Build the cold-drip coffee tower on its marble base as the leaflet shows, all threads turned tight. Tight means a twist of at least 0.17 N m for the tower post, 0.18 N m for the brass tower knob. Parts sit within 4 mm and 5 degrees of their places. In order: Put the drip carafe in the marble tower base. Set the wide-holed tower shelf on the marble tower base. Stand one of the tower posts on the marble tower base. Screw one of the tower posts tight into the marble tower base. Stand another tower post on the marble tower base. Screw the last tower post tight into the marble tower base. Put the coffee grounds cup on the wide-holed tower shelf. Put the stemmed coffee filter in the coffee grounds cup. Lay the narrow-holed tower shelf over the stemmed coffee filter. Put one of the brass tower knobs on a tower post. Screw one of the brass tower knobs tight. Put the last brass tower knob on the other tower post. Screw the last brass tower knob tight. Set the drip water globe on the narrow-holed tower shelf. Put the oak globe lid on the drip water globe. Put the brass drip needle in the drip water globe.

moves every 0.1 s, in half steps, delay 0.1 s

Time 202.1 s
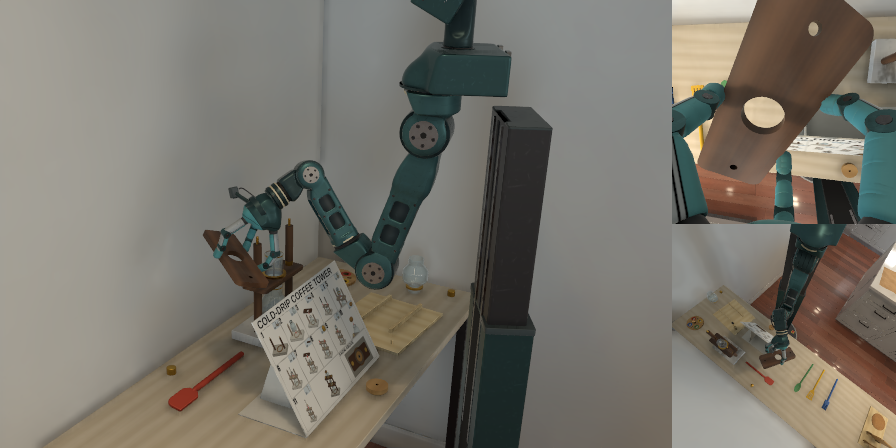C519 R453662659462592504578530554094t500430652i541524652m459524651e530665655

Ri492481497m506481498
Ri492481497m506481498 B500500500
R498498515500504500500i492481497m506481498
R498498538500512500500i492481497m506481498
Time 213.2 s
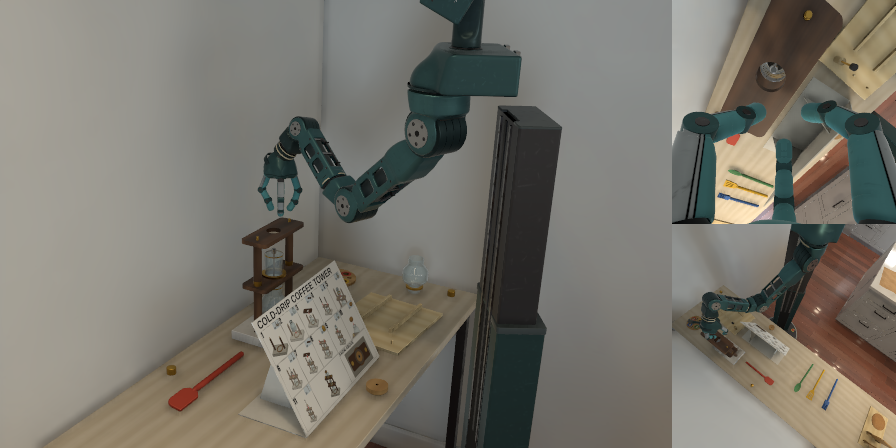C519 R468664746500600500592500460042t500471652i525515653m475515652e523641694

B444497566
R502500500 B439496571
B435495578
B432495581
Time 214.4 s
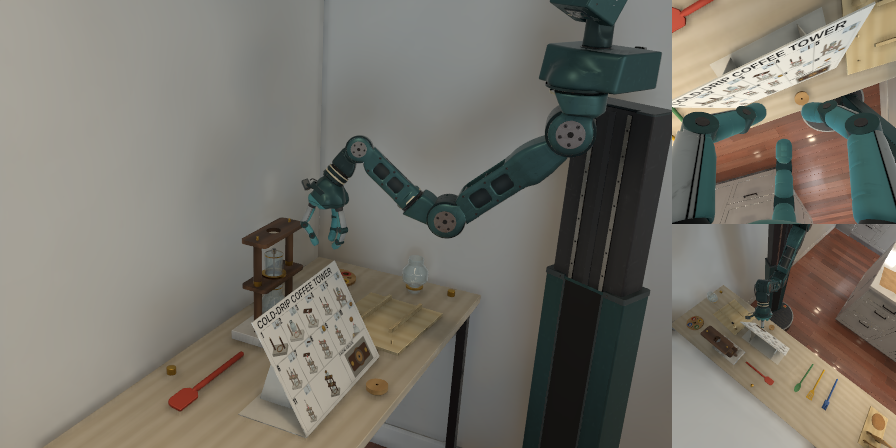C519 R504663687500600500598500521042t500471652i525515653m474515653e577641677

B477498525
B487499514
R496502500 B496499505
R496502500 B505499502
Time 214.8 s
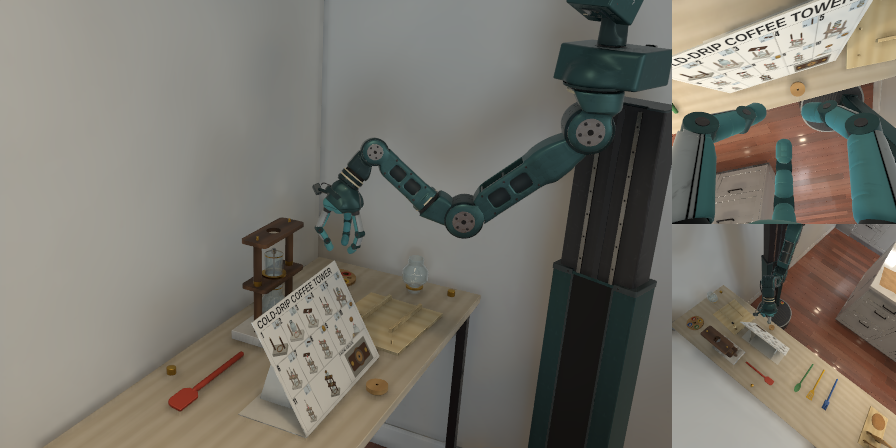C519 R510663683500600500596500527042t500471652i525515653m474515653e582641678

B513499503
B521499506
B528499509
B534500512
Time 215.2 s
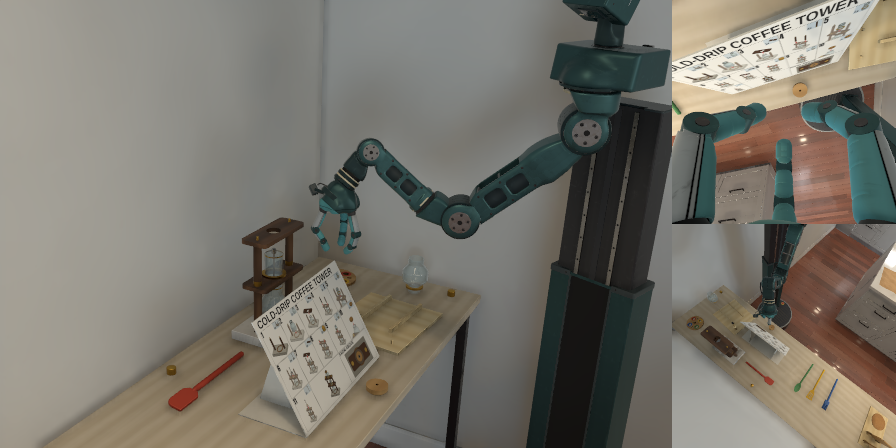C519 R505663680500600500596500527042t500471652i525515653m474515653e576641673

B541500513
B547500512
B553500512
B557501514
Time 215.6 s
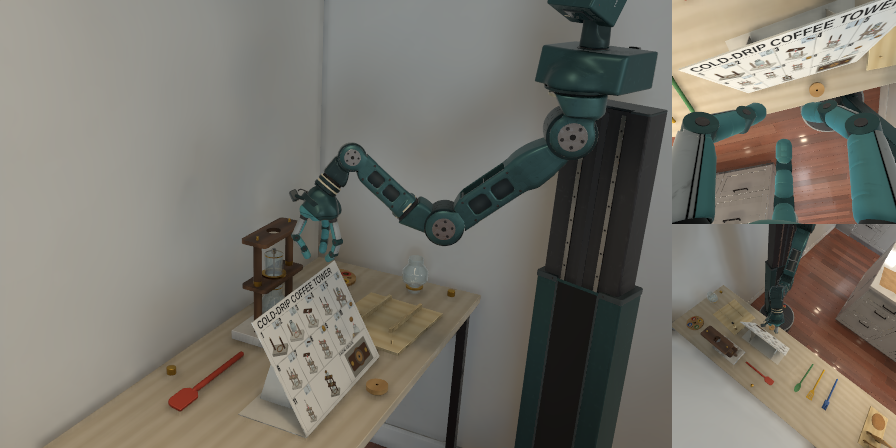C519 R492663665500600500596500529042t500471652i525515653m474515653e562641659

B562501514
B567501514
B570501513
B573502514
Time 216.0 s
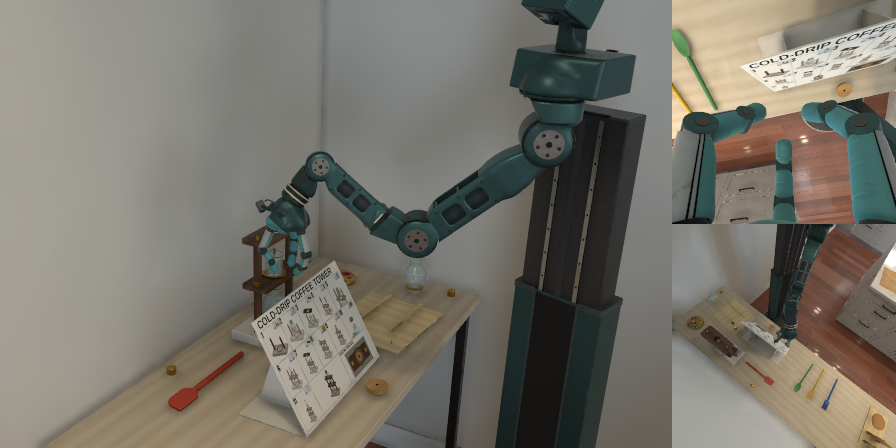C519 R473663643500600500595500532042t500471652i525515653m474515653e543641638

B574502513
B576502512
B576502511
B577502511
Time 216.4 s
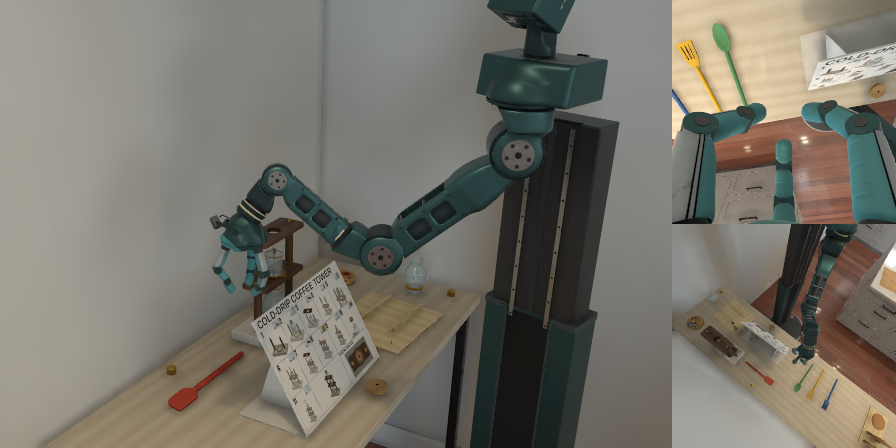C519 R452663615500600500594500535042t500471652i525515653m474515653e522641612

B576502509
B574501508
B571501508
B568501508
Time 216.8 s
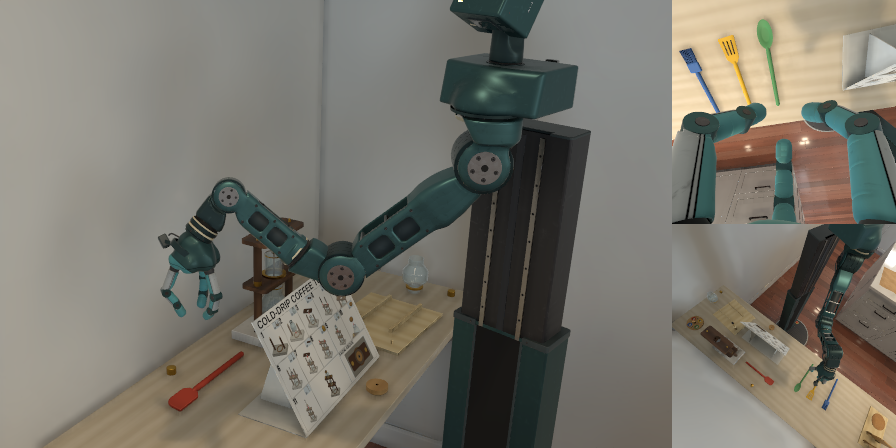C519 R431663587500600500593500538042t500471652i525515653m474515653e501641587

B565501509
B560501507
B556501507
B550501506
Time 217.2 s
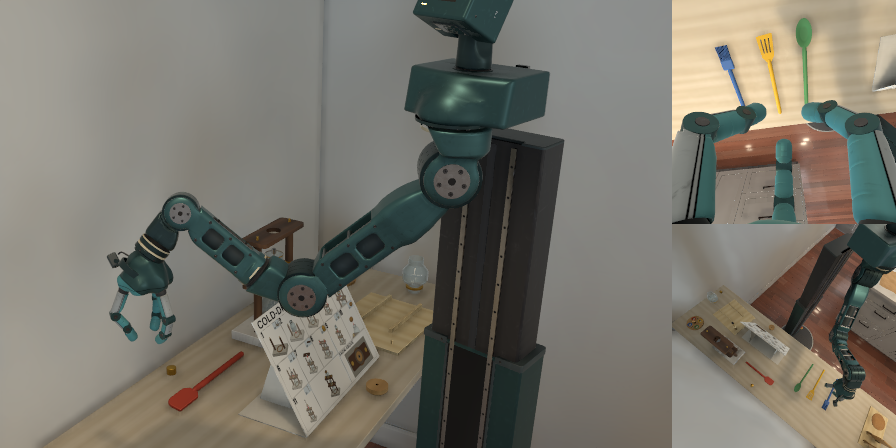C519 R414663564500600500591500540042t500471652i525515653m474515653e485641566

B545501505
B538501504
B532501502
B525501501
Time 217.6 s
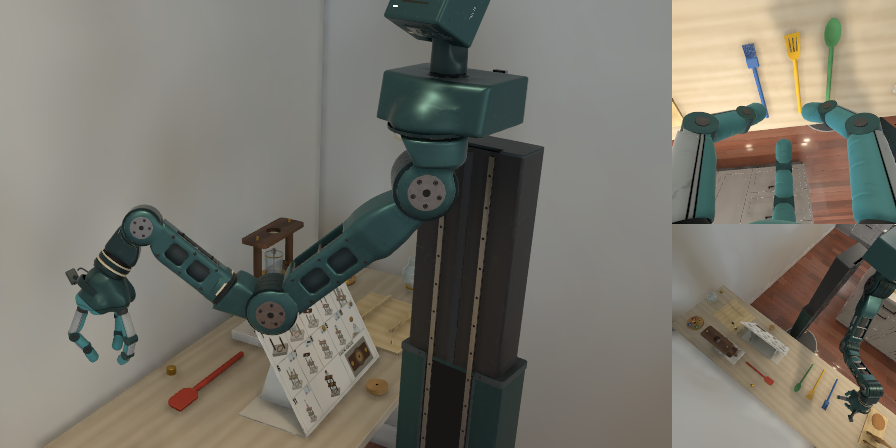C519 R403664547500600500591500542042t500471652i525515653m474515653e475641552

B518501500
B510501500
hold
hold
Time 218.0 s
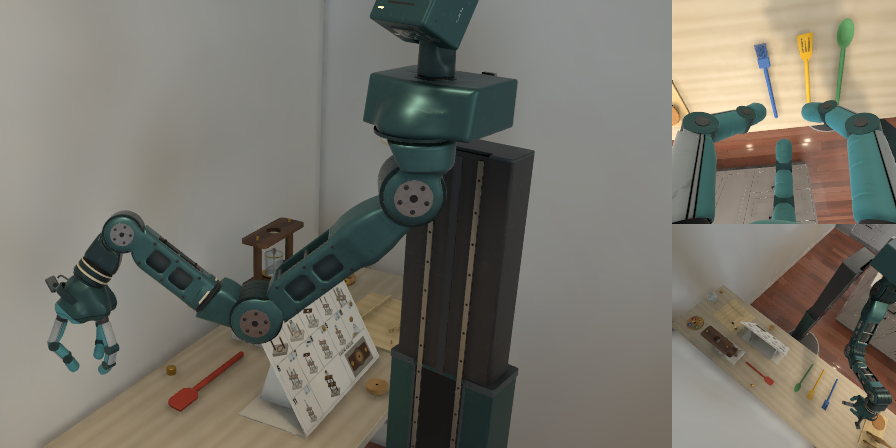C519 R399664542500600500591500542042t500471652i525515653m474515653e472641548

hold
hold
hold
hold
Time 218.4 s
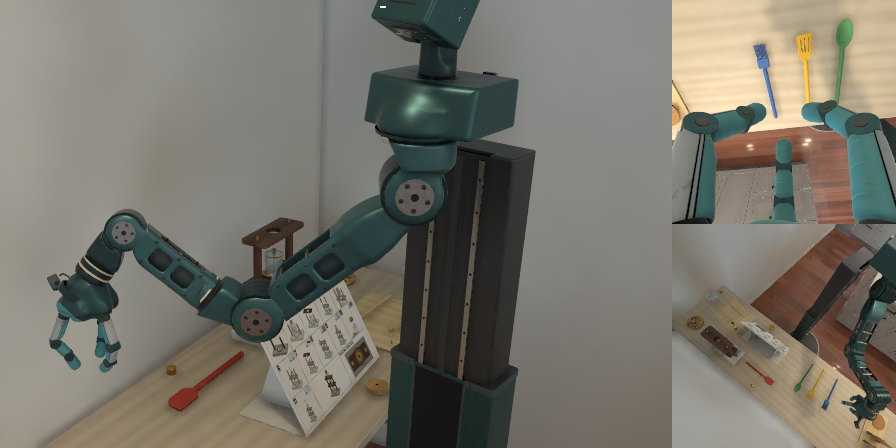C519 R400663543500600500591500542042t500471652i525515653m474515653e472641548

hold
hold
hold
B500500499
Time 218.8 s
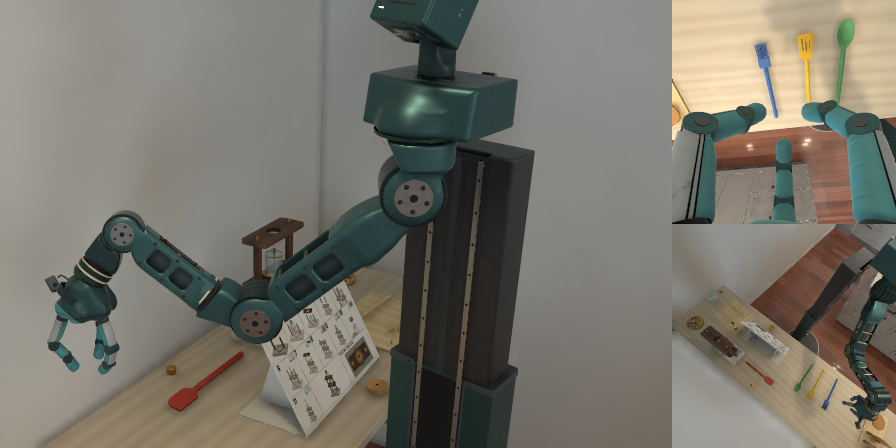C519 R400663542500600500591500542042t500471652i525515653m474515653e472641548

B502500493
B506500485
B510500474
R497502500 B513500463
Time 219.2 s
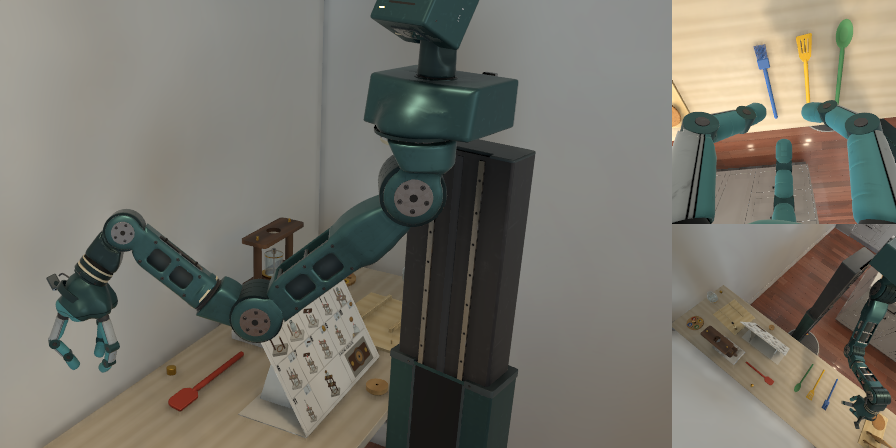C519 R399663544500600500592500540042t500471652i525515653m474515653e470641549

B516499453
B520499445
B523499438
R499500502 B525498431
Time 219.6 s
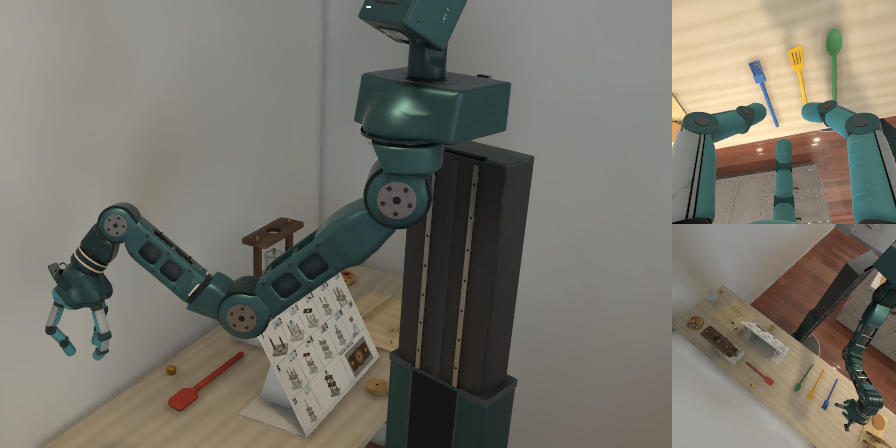C519 R393663558500600500596500529042t500471652i525515653m474515653e464641554

B527498423
B529497418
B531497414
R499500502 B532497411
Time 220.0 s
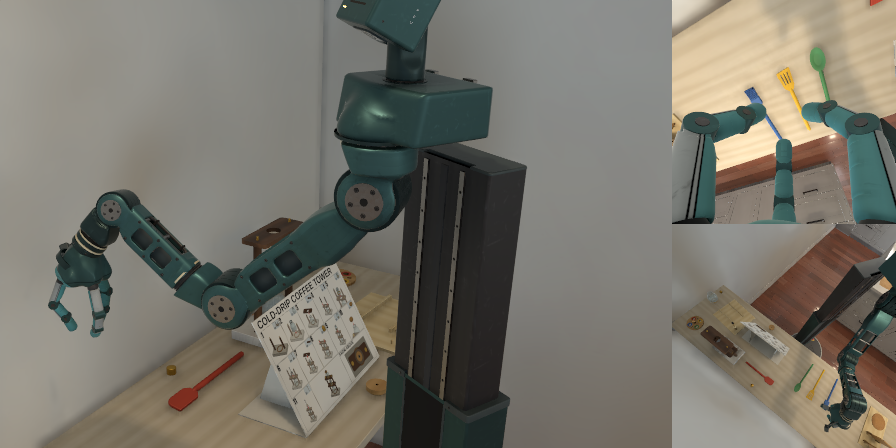C519 R387663582500600500600500508042t500471652i525515653m474515653e456641564

B533496411
B533496409
B533496411
B533496414
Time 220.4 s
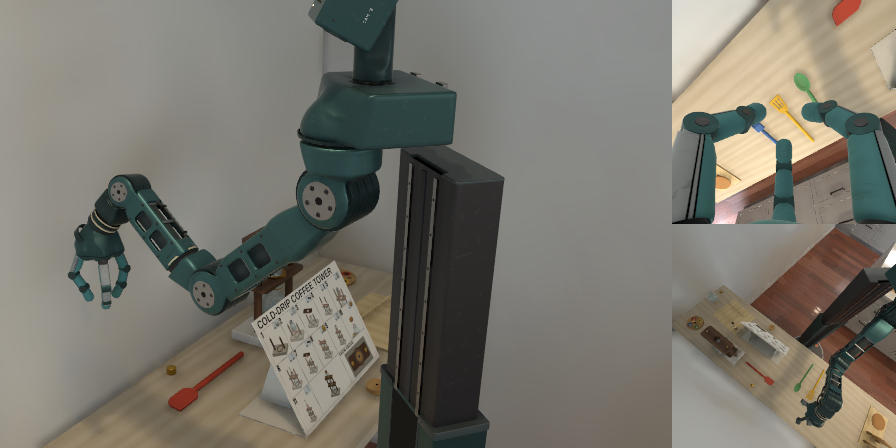C519 R388663612500600500599500483042t500471652i525515653m474515653e450641577

B532496417
B530497421
B529497426
B528497431
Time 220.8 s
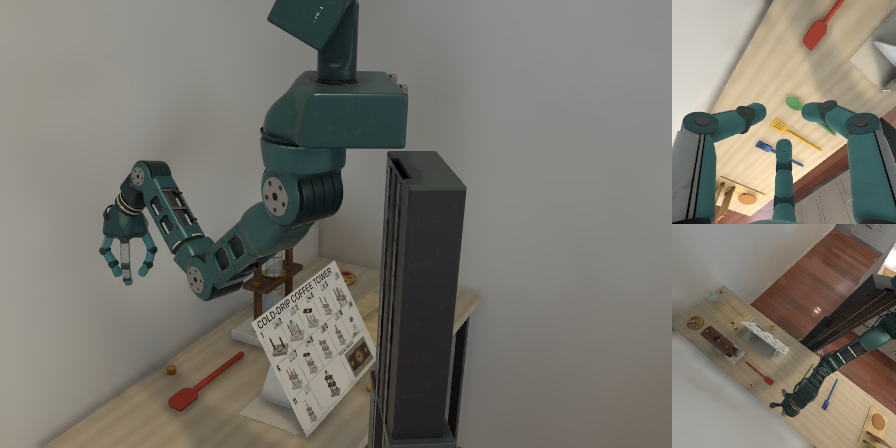C519 R395663639500600500592500460042t500471652i525515653m474515653e447641590

B525497437
B522498444
B519498451
R501498497 B516498459
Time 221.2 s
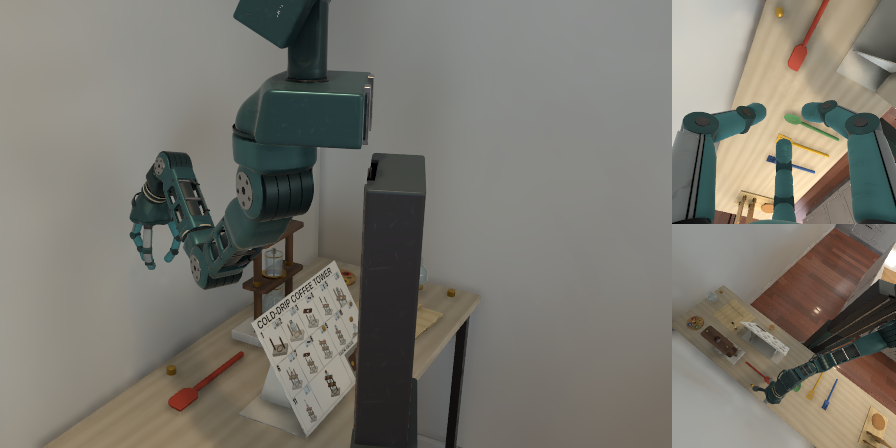C519 R404663658500600500583500444042t500471652i525515653m474515653e446641600

B513498467
B509498476
R499500498 B506498484
R498500496
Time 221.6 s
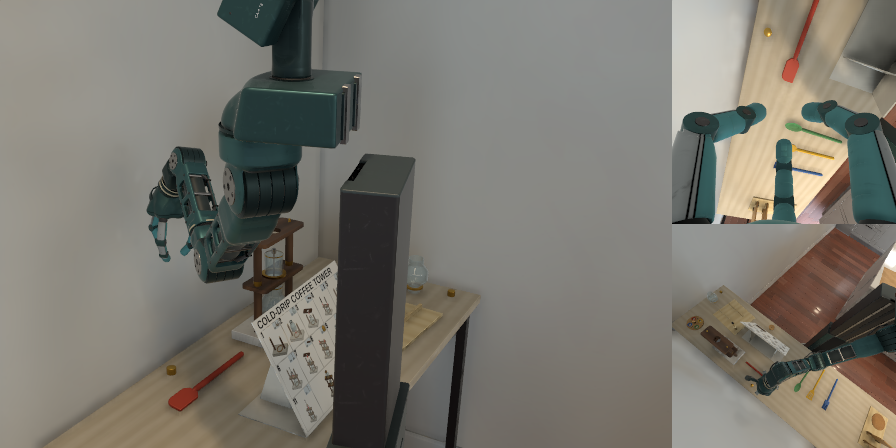C519 R409663667500600500578500437042t500471652i525515653m474515653e446641605

hold
hold
hold
hold
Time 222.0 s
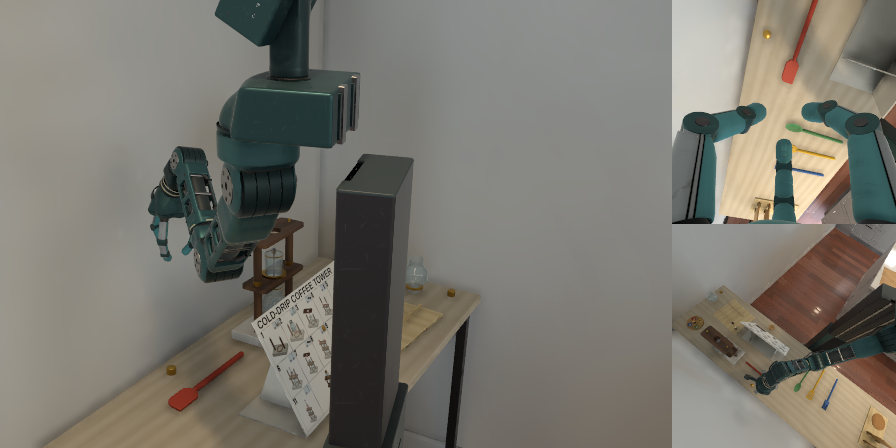C519 R410663667500600500577500437042t500471652i525515653m474515653e446641605

hold
hold
hold
hold
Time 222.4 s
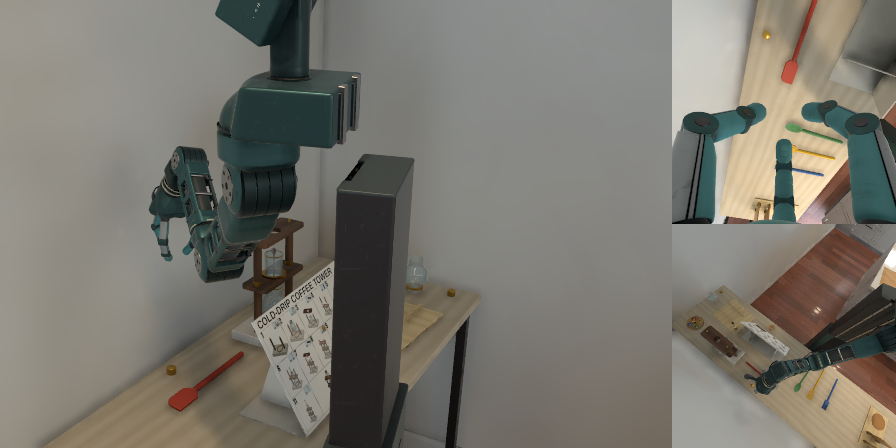C519 R410663667500600500577500436042t500471652i525515653m474515653e447641605

B500500500
R500504500
R500514500e500514500
R500524500e500526500
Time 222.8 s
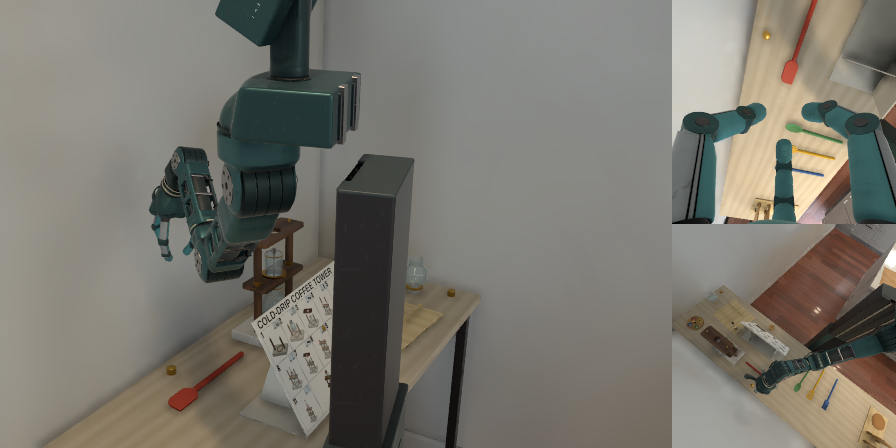C519 R410664667500600500577500436042t500471652i525515653m474515653e447642605

R500532500e500536500
R500538500e500540500
R500550500e501546497
R500554500e501548497
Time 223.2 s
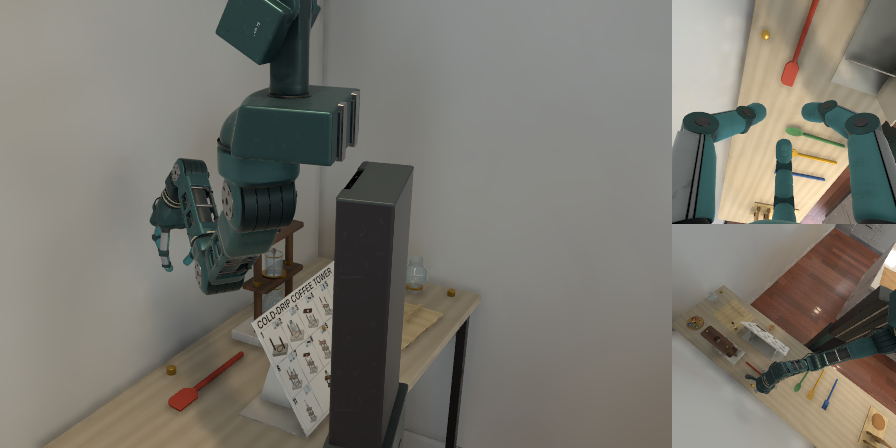C519 R410673667500600500577500436042t500471652i525515653m474515653e447650604

R500552500e501548497
R500546500e500546500
R500546500e500546500
R500544500e500546500
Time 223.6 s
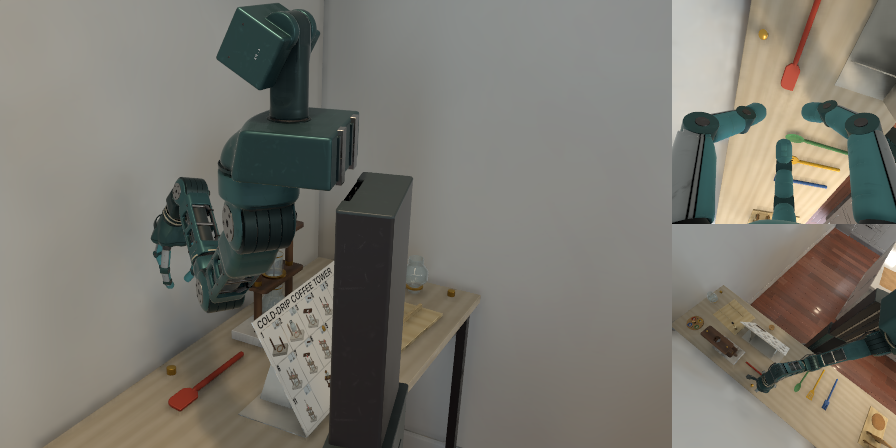C519 R410683667500600500577500436042t500471652i525515653m474515653e447660604

R499546498e500546500
R499544498e500546500
R500544500e500544500
R500544500e500544500
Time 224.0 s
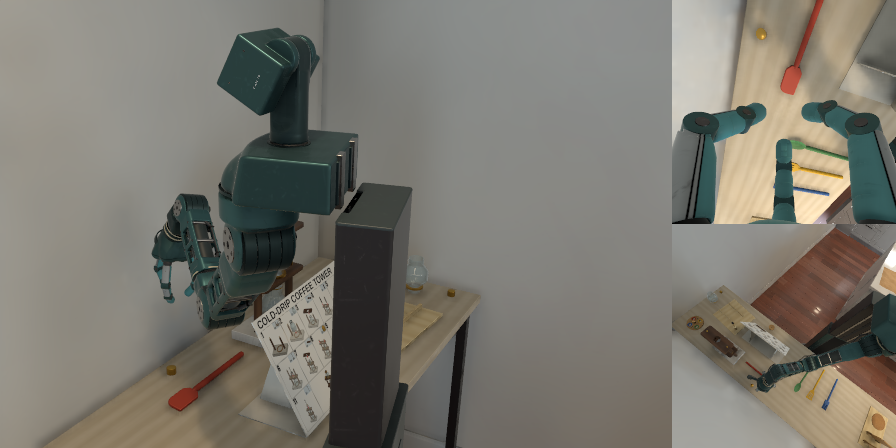C519 R410693667500600500577500436042t500471652i525515653m474515653e447669604

R500542500e500542500
R500540500e500542500
R500540500e500542500
R500542500e500542500
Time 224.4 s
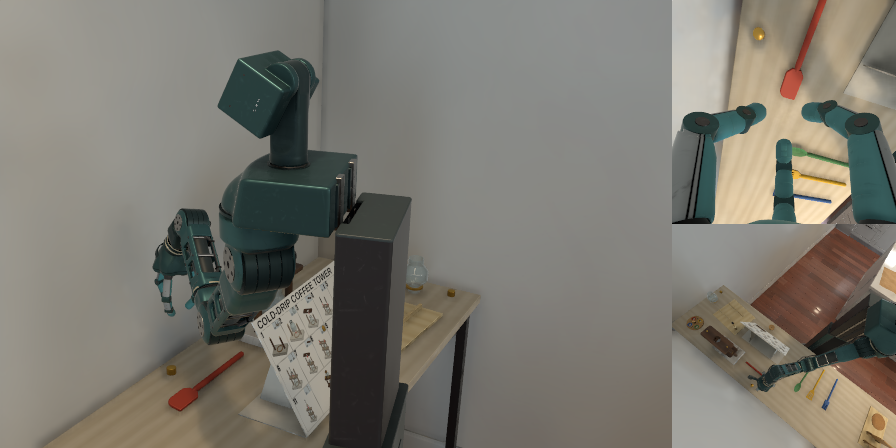C519 R410701667500600500577500436042t500471652i525515653m474515653e447678604

R500544500e500542500
R500540500e500542500
R500542500e500544500
R500542500e500544500
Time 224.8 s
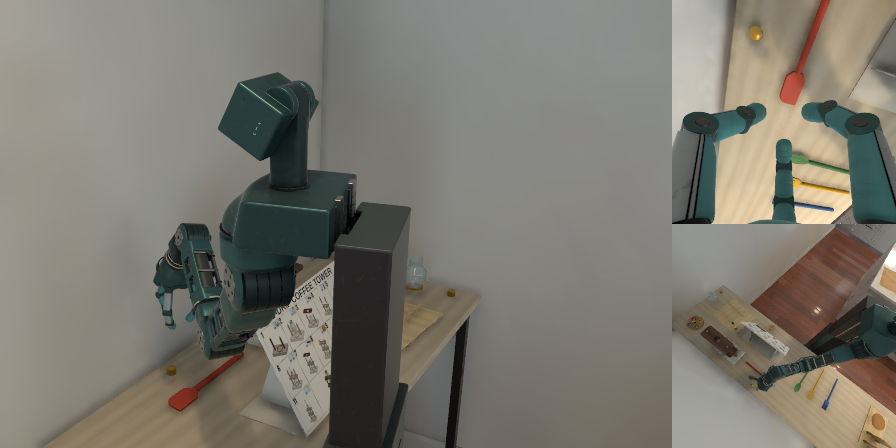C519 R410710667500600500577500436042t500471652i525515653m474515653e447687604

R500544500e500544500
R500544500e500544500
R499544498e500544500
R499544498e500544500
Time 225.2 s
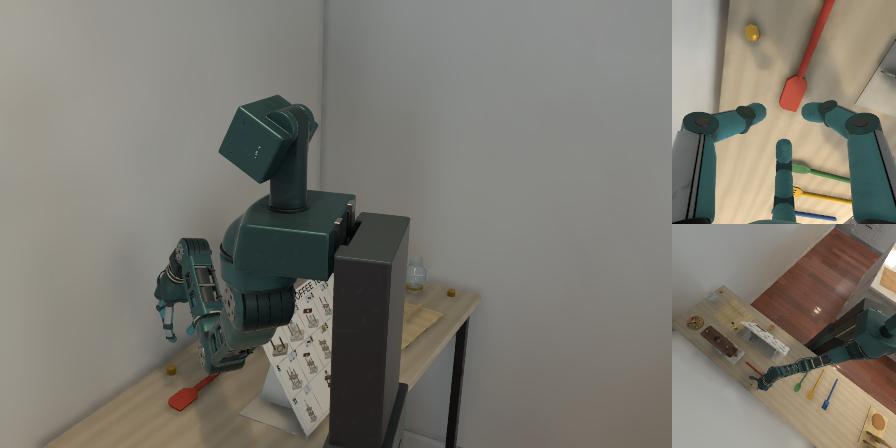C519 R410720667500600500577500436042t500471652i525515653m474515653e447696604

R500540500e500542500
R500532500e499538503
R500522500e498530505
R500512500e499518503
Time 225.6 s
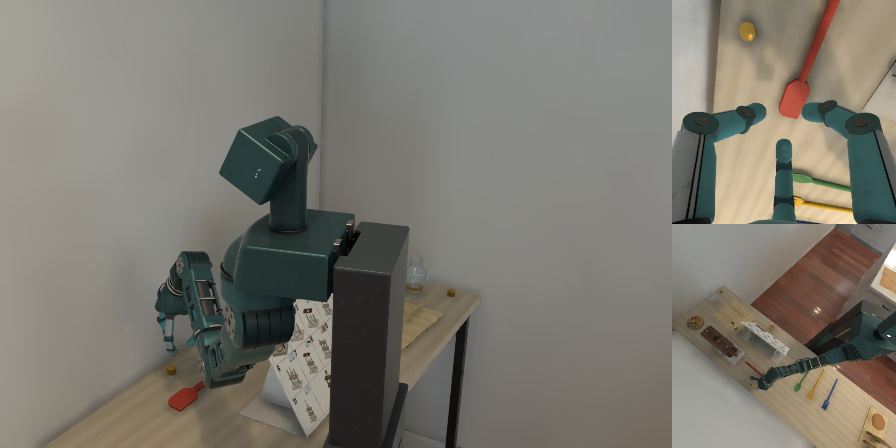C519 R410726667500600500577500436042t500471652i525515653m474515653e447704605

hold
hold
hold
hold
hold
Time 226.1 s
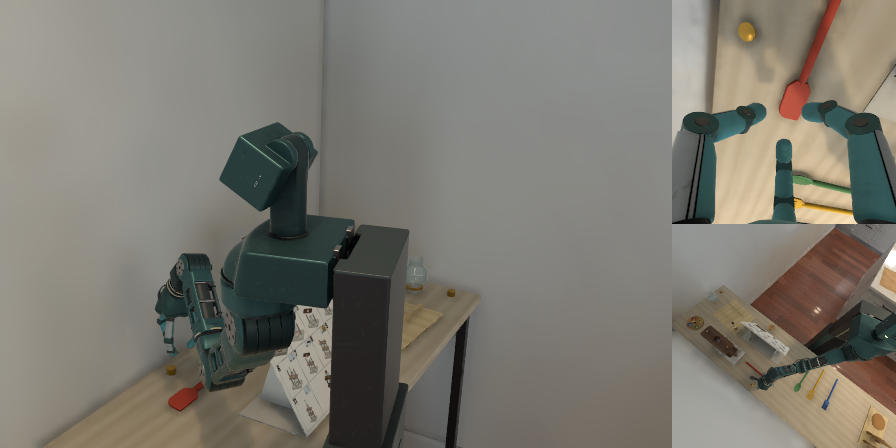C519 R410727667500600500577500436042t500471652i525515653m474515653e446704605

R488508512505504502500
R474516529512508505500
R462524545517510512500
R460532558522512513500
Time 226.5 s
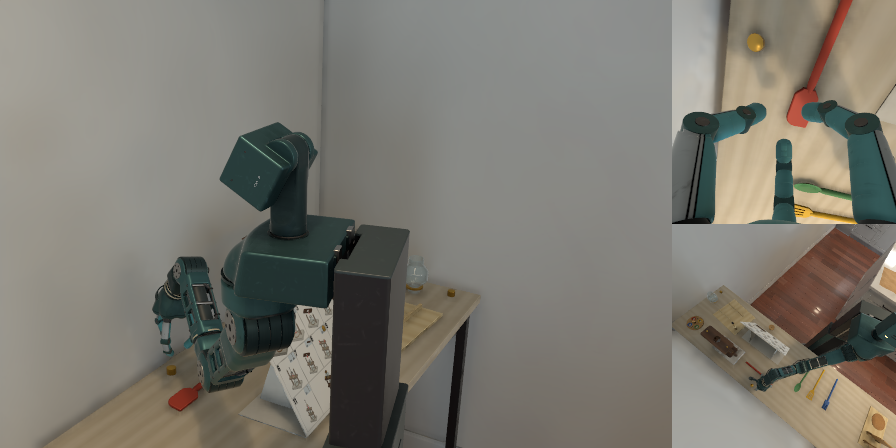C519 R405730673496600507574508433042t500471652i525515653m474515653e445705604

R467538568518506509500
R475542571512498505500
R486544563505492502500
R493546544502492499500
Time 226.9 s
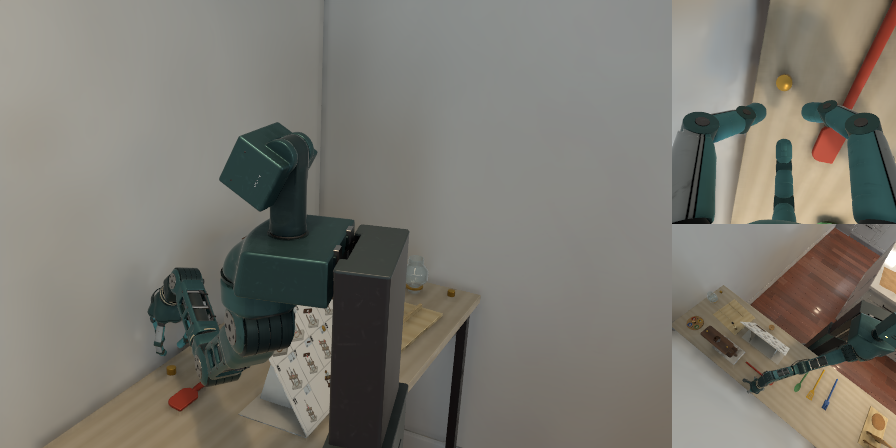C519 R400738686492599515573516434042t500471652i525515653m475515653e444700608

R499538525
R501530511
R501518502
hold
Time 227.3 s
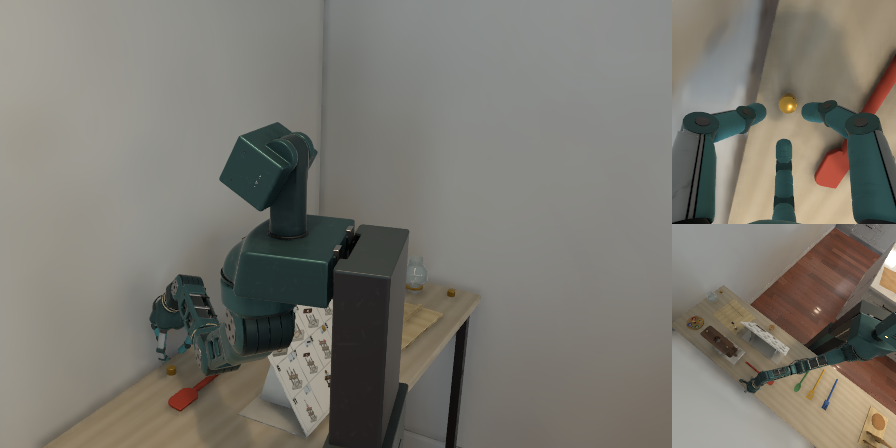C519 R399745689492599515575516435042t500471652i525515653m475515653e444698610

hold
hold
R500520504
R501542506502498499500t500502500i497498500m503498500
R503552505i497498499m503498499
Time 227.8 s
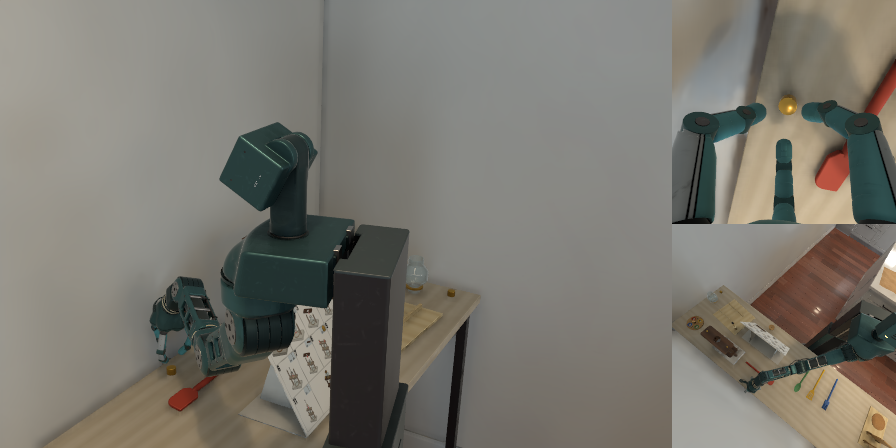C519 R399747690492599515575516435042t500471652i525515653m475515653e444698610

R501548502t500505498i492495497m508495497
R500538500t500500501i499499500m501499500
R500530500t500503499i495497499m505497499
R500516500t500499501i503502501m497502501
